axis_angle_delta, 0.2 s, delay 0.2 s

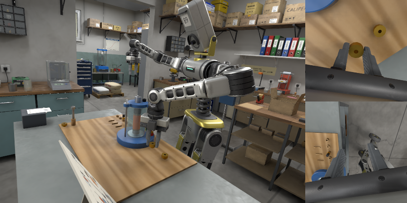R 400 -349 1151, 0 0 -100, -76 -65 0, 47. L 387 317 937, 0 0 -100, -84 54 0, 29. Base. Camera 573 960 1301, -25 -93 -26, -97 23 9

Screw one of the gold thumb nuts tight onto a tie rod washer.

right position: 0.0 0.0 0.0
left position: 0.8 -5.8 8.1; rotation: -0.01 0.00 1.00 6.1; gripper: 1.9
base: 0.0 0.0 0.0
